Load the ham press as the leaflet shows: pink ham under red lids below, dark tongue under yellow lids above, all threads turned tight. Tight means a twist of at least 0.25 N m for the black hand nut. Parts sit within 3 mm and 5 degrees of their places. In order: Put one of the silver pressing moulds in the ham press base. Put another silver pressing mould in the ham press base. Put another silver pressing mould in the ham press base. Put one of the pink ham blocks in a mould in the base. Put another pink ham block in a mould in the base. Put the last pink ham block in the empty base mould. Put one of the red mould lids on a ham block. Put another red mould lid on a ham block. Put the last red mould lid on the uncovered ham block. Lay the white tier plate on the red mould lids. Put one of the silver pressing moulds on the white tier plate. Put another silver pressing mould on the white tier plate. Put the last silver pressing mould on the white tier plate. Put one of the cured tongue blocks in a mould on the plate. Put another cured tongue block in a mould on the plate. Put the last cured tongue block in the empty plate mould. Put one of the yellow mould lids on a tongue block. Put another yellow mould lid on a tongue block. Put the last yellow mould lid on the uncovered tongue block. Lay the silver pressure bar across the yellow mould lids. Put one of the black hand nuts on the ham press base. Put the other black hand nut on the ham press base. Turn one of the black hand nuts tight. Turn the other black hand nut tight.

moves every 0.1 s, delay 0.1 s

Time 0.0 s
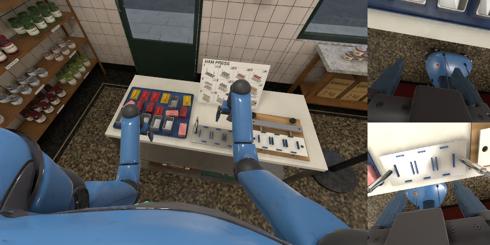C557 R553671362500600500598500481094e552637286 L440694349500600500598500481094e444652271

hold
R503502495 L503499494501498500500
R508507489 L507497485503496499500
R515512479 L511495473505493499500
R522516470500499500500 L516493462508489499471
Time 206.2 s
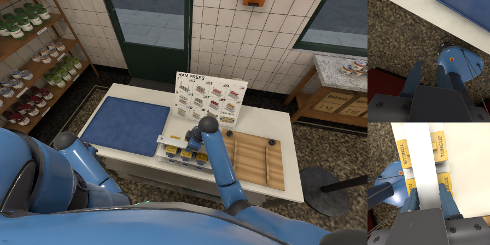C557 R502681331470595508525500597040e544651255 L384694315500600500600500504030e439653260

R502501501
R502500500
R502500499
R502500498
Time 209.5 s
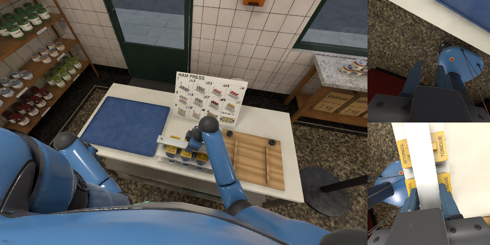C557 R502681331469595507524501597040e544651255 L384694315500600500600500504030e439653260

R499500500500502500500
R500501500501502500500
R501502500
R501501499500501500500
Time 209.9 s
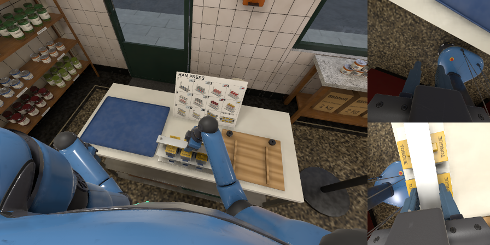C557 R501681331470595508525500597040e544651255 L384693315500600500600500504030e439653260

R499501499499499500500
R497501498
R497501499
R499501499
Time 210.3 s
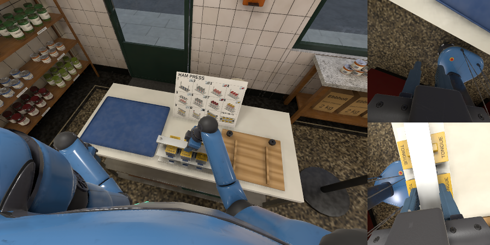C557 R501681331470595508525500597040e544651255 L384694315500600500600500504030e439653260

hold
R498500500
R499500500
R500501499
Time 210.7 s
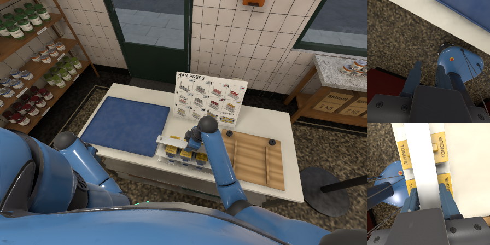C557 R501681331470595508525500597040e544651255 L384694315500600500600500504030e439653260

R500500500
R501500499
R502500499
R502501499
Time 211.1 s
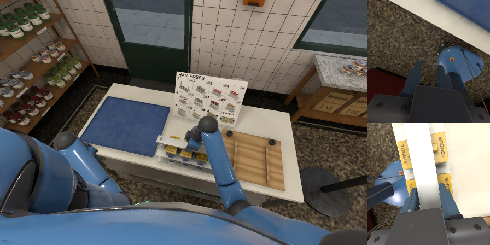C557 R501681331470595507525500597040e544651255 L384694315500600500600500504030e439653260

R503500498
hold
R502500497
R502501497
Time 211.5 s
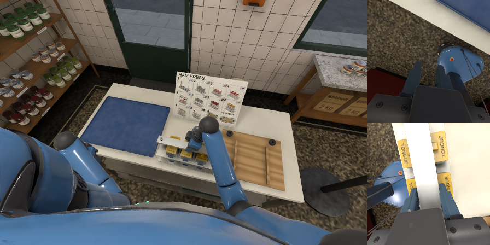C557 R502681331470595508525500597040e545651254 L384694315500600500600500504030e439653260

R503501496
R502500494
hold
R501501496
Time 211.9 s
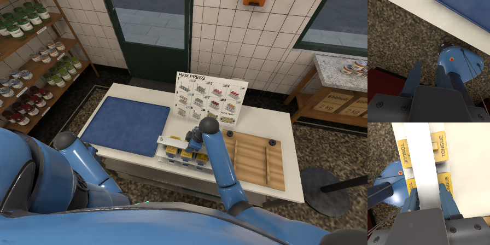C557 R502681330470595508525500597040e545651253 L384694315500600500600500504030e440653259

R500501497500500500500
R500500498
hold
R500500498
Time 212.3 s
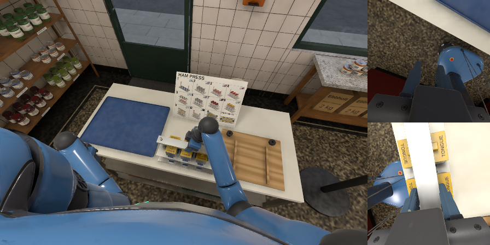C557 R502681331470595508525500597040e544651254 L384694315500600500600500504030e439653260

R500499499
R500497500
hold
R500498501
R500499501
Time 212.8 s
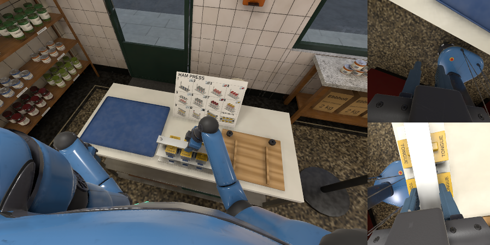C557 R502681331470595508525500597040e544651255 L384694315500600500600500504030e439653260

R500500500
R500501500
hold
R499501500
R495501500
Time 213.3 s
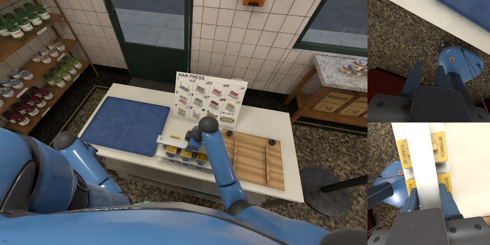C557 R501681331470595508525500597040e544651255 L384694315500600500600500504030e439653260

R494501501
R495500502
R496500502501499501500
R498499501500500500500
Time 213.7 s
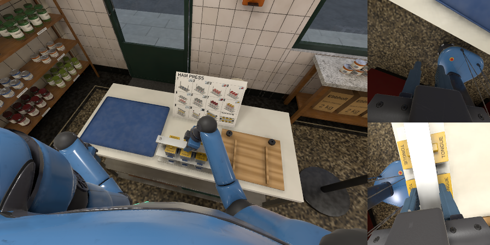C557 R500681331470595508525500597040e543651256 L384693315500600500600500504030e438653261

hold
hold
hold
hold
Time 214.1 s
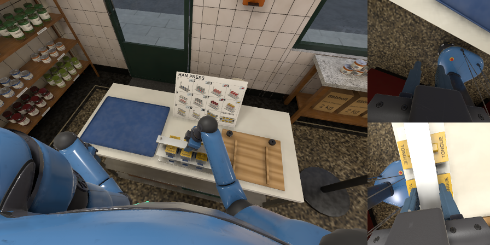C557 R501681331470595507525500597040e544651255 L384693315500600500600500504030e439653260

hold
hold
R498500501
hold
hold
R498501500
R499501500
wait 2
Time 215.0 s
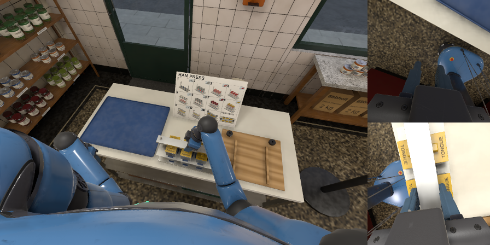C557 R501681331470595508525500597040e544651255 L384693315500600500600500504030e439653260

hold
R500501500
R499500500
hold
R500501500
hold
R499500499
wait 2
R498501500
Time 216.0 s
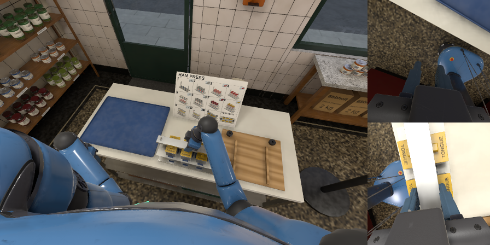C557 R501681331470595508525500597040e544651255 L384694315500600500600500504030e439653260

R498500501
hold
R499500502
R499500503
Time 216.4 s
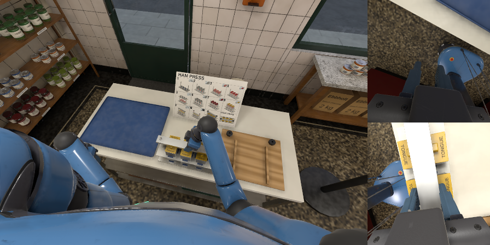C557 R501681331470595508525500597040e543651256 L384693315500600500600500504030e439653260

hold
R500501502
R501500501
hold
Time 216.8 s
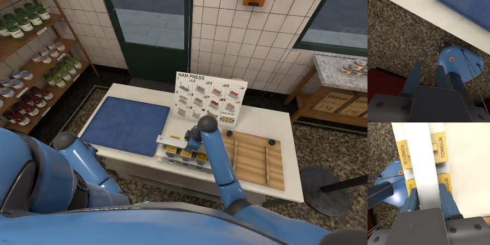C557 R501681332470595507525500597040e544651256 L384693315500600500600500504030e439653261

hold
R501501499
R501500498
R501500497
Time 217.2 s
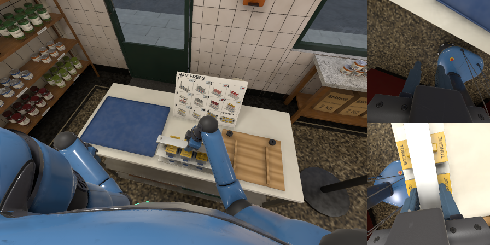C557 R501681331470595508525500597040e544651255 L384694315500600500600500504030e439653260

R500500497
R499500498
R498501498
R497501498
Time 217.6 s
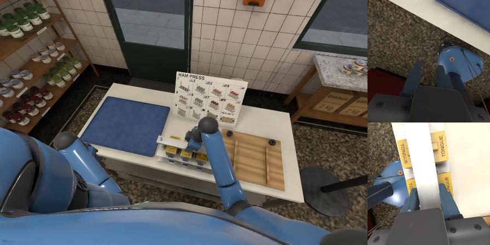C557 R501681331470595508525500597040e544651254 L384694315500600500600500504030e439653260

R496500498
R495500499
R494500499
hold
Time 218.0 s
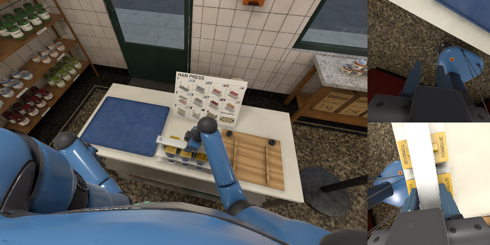C557 R501681331470595508525500597040e543651255 L384693315500600500600500504030e439653260

hold
R497500499500499500500
R498500500
R499500500
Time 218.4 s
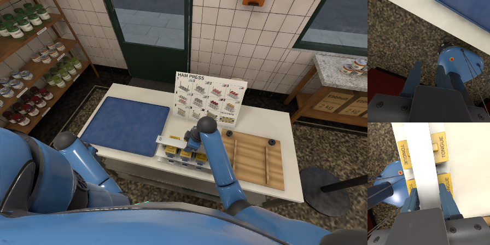C557 R500681331470595508525500597040e543651255 L384693315500600500600500504030e439653260

R500500500
R501500500500501500500
R502500501500502500500
R502500501500503500500
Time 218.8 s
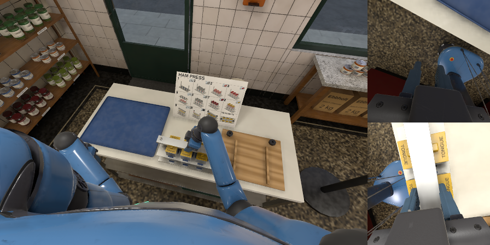C557 R501681331470595508525500597040e544651255 L384694315500600500600500504030e439653260

hold
R501501500
R501501501500501500500
R502500502
hold
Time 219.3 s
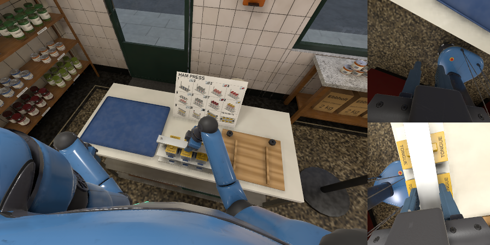C557 R502681331470595508526500597040e544651255 L384694315500600500600500504030e439653260

R502500503
R502500503
R503500504500502500500
hold
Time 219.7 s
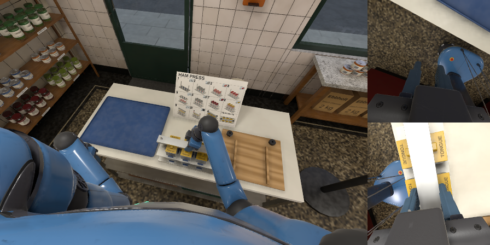C557 R502681332470595507525500597040e544651256 L384694315500600500600500504030e439653261

R501499501500500500500
hold
hold
hold
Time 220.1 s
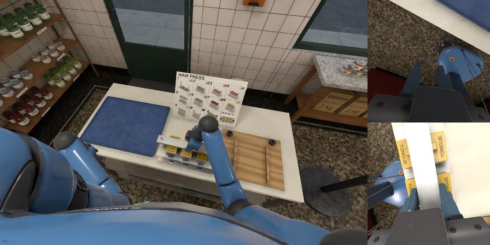C557 R502681331470595507525501597040e544651255 L384694315500600500600500504030e439653260

hold
R500499500
hold
hold
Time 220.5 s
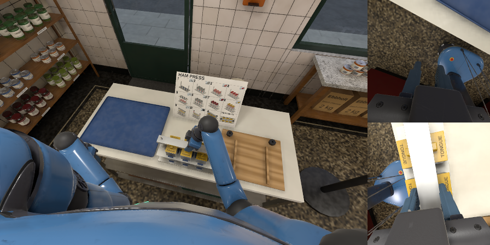C557 R502681331470595507525501597040e544651256 L384694315500600500600500504030e439653260

hold
hold
R500498500
hold
hold
hold
R500500499500500500514
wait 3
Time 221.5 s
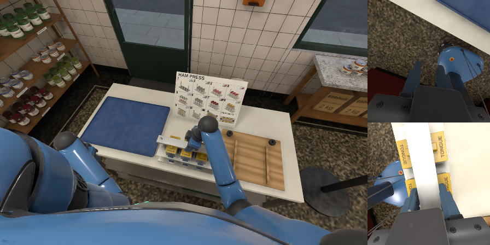C557 R502681331470595507525501597040e544651255 L384694315500600500600500504030e439653260

hold
hold
R500497500
R501491501
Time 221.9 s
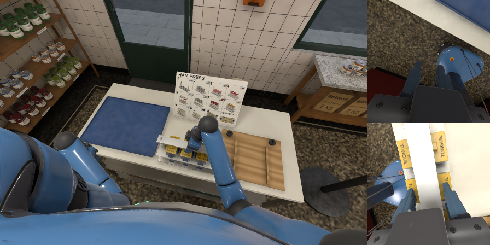C557 R502681331470595507525501597054e544651255 L384694315500600500600500504030e439653260

R503485502500502500500
R507482503500507499500
R511482505500511498500
R516483507500514498500
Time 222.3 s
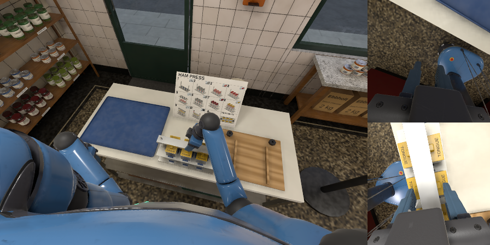C557 R503675332471595509530501595054e544650257 L384694315500600500600500504030e439653260

R521486509500517498500
R525491511500518497500
R528496513499517497496
R529500515498517497500
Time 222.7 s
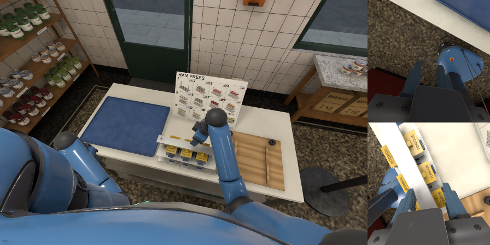C557 R512669336477596515552499585054e544650259 L384694315500600500600500504030e439653260

R530505516498518497500
R531509516498518497500
R532511516498518498500
R531514516498518498500
